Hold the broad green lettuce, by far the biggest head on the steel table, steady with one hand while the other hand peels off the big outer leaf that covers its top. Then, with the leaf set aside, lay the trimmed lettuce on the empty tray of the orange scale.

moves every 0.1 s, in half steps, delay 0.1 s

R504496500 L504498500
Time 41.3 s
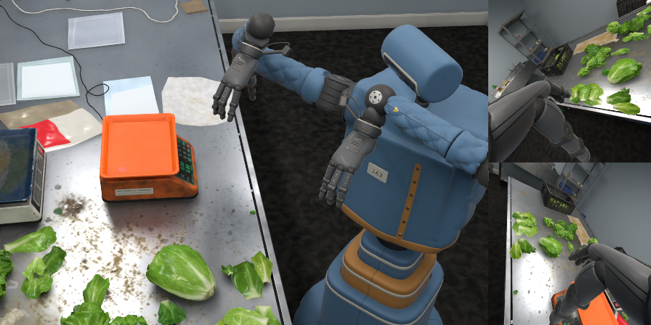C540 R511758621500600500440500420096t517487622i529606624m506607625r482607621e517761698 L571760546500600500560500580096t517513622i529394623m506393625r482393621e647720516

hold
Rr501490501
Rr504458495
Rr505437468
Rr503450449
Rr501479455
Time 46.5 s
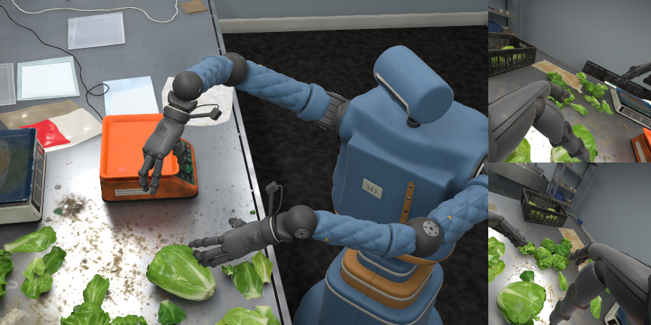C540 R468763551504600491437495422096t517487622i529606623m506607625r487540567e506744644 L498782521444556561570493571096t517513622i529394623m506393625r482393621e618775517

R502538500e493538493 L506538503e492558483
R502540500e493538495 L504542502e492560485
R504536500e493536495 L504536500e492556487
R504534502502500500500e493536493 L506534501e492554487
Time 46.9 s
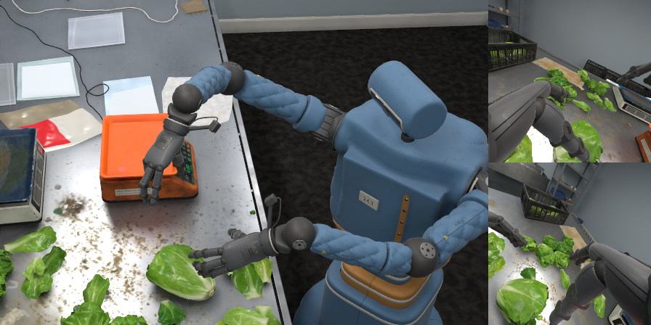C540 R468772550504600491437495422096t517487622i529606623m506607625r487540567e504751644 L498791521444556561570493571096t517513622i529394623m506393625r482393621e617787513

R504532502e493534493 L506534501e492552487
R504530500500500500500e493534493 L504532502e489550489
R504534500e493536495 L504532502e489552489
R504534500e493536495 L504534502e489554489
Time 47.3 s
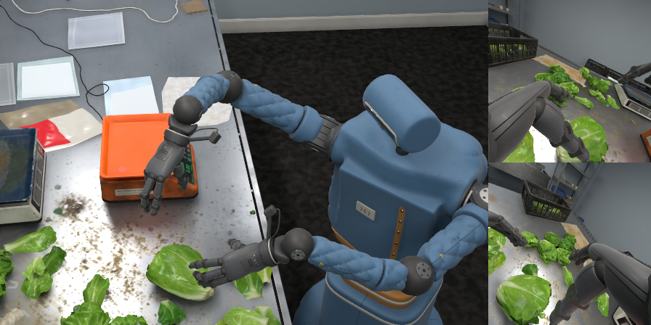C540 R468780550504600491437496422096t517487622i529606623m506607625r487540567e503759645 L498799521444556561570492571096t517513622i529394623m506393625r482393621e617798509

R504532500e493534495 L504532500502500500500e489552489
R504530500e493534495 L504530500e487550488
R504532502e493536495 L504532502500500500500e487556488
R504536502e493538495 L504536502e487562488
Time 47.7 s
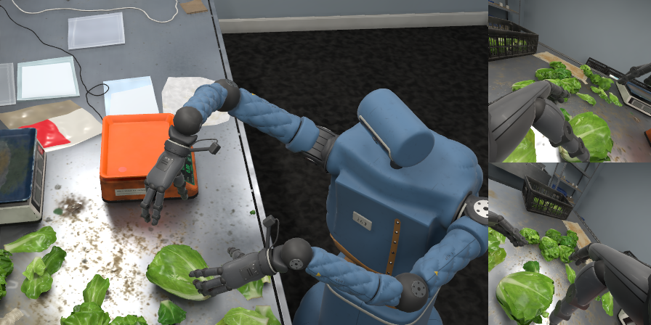C540 R468788550504600491437495422096t517487622i529606623m506607625r487540567e502766646 L498807521444555562570492571096t517513622i529394623m506393625r482393621e615810506

R504538502e492540497 L504538502e485564490
R504536502e492538497 L504536502e485562490
R506532503e492538497 L505532505e485564492
R506528503e495534495 L505528505e483562494
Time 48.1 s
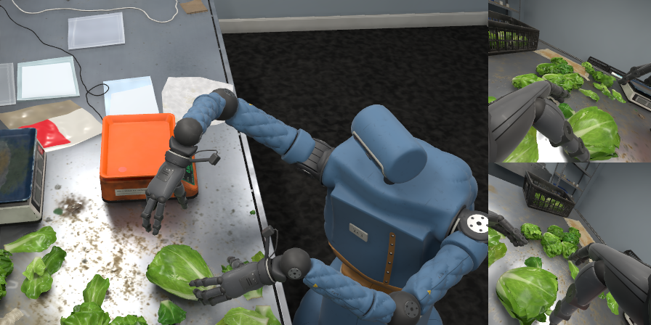C540 R468797551504600491437495422096t517487622i529606623m506607625r487540567e500775646 L498816521444556561570492571096t517513622i529394623m506393625r482393621e613823503

R506518503e497530496 L506520503e480554496
R506508503e500516496 L504508502498500502500e484540502
R505498505498500502500e502502498 L504498502e489520509
L505494505
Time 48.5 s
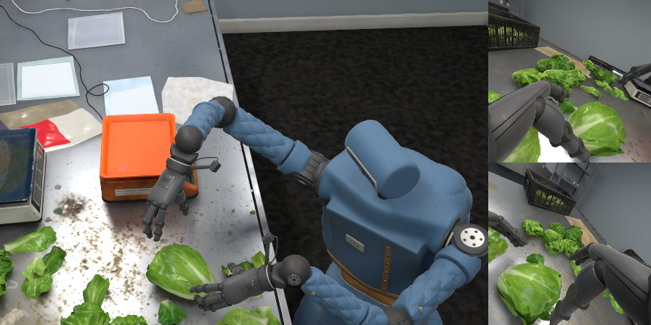C540 R469802551504600491437495422096t517487622i529606623m506607625r487540567e500781647 L498821521444556561570493571096t517513622i529394623m506393625r482393621e609835502

R504498502500500500500
hold
hold
L488516515e496496503
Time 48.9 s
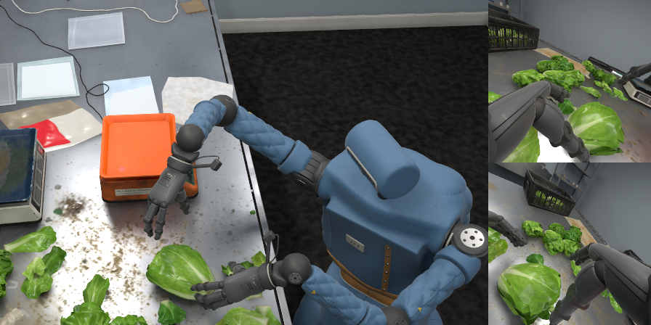C540 R469802552503599490437495422096t517487622i529606623m506607625r487540567e500781648 L499820522444556561570493571096t517513622i529394623m506393625r482393621e609835502

L474532529e493488505
L468540534e491484507
L468538532e487482508
L470534529e484482512
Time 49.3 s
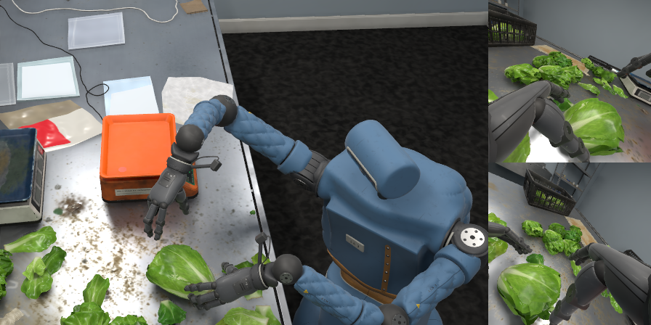C540 R469802552503599490437495422096t517487622i529606623m506607625r487540567e500781648 L495825525444556561570493571096t517513622i529394623m506393625r482393621e608833503

L473526525e484482516
L477516523e484482518
L484512518e486482514
L493506507
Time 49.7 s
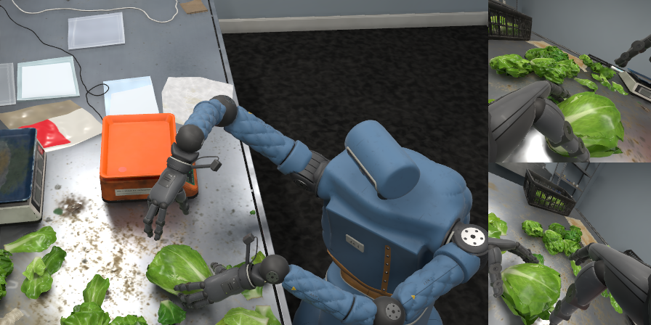C540 R469802551503599490437495422096t517487622i529606623m506607625r487540567e500781648 L487833532444556561570493571096t517513622i529394623m506393625r482393621e605829506

L500500504
hold
hold
hold
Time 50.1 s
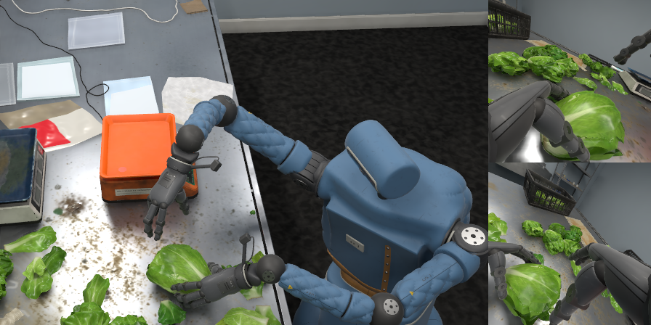C540 R469802551503599490437495422096t517487622i529606623m506607625r487540567e500781648 L485834533444556561570493571096t517513622i529394623m506393624r482393621e604828506

hold
L502496500
hold
hold
L502498500
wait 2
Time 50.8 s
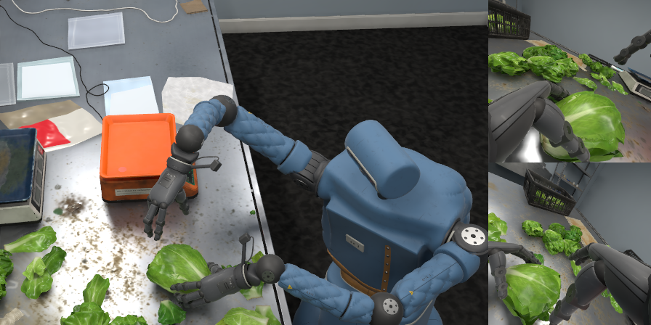C540 R469802551503599490437495422096t517487622i529606623m506607625r487540567e500781648 L485834533444556561570493571096t517513622i529394623m506393625r482393621e604827507

Lt500496501i500504501m500505500r500505500
hold
Lt500501500m500505500r500505500
Lt500494502i499507501r501507500
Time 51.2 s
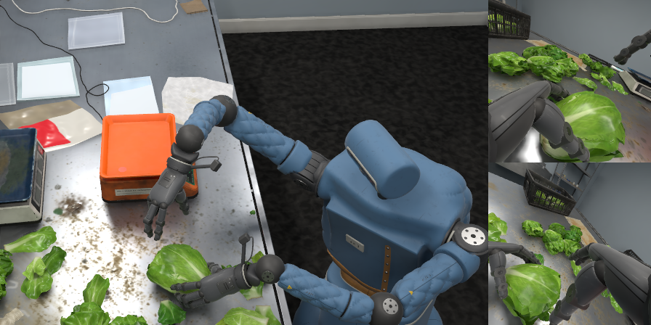C540 R469802551503599490437495422096t517487622i529606623m506607625r487540567e500781648 L485834533444556561570493571096t517512622i529396624m506395624r482397621e604827507

Lt500488503i499509501m500504500r501507500
Lt500486504i499508502
Lt500490502i500505501
L504498502t499492502i500505501m500503501
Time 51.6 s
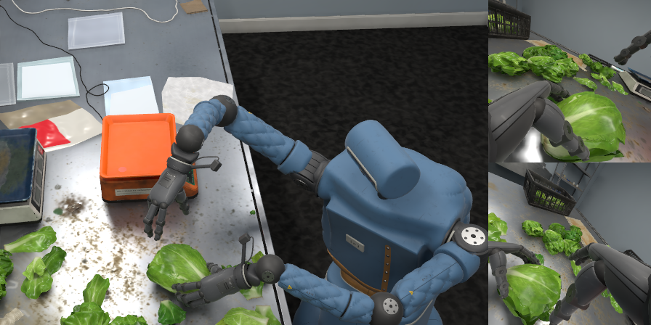C540 R469802551503599490437495422096t517487622i529606623m506607625r487540567e500781648 L485834533444556561570493571095t517510623i529399624m506397624r483405621e604827507

Lt499494502i500506501
hold
hold
R500526498506500503500
R499554494510500503500
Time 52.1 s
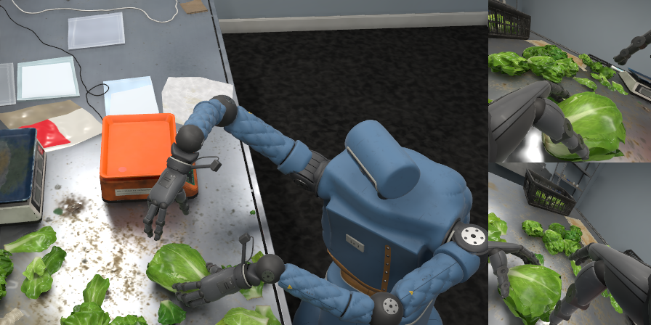C540 R469802551503599490437495422096t517487622i529606623m506607625r487540567e500781648 L485834533444556561570493571093t517509623i528400624m506398625r483405621e604827507

R497568494512500503500
R497566494510500503500
R500558496508500503500 L504498500500500500500
R502550498
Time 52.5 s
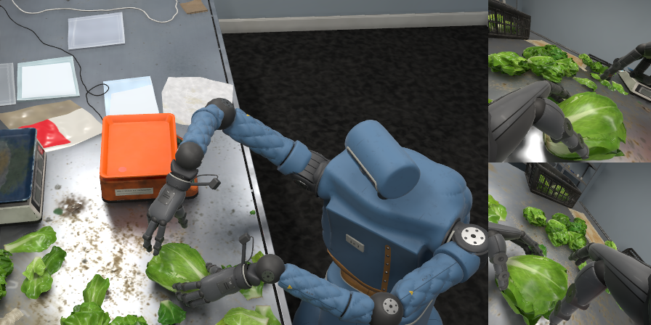C540 R468816550501600498438499422096t517487622i529606623m506607625r487540567e499783646 L485834533444556561570493571091t518508623i528401625m506398625r483405621e604827507

R502538500 Lt498495501i500503501m500502500
R502528502
R504514500 Lt498496501i501503501m500502500
Li501503500
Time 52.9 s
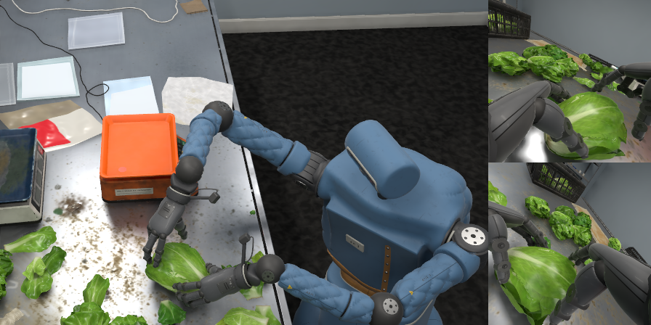C540 R467825550500600500438500422096t517487622i529606623m506607625r487540567e497785647 L485834533444556561570493571090t517507624i528402625m506399625r483405621e604827507

R502498500 Lt499495501i501504500m500503500r500501500
Li501504500r500502500
Li501504500m500503500
Li501503500r500502500
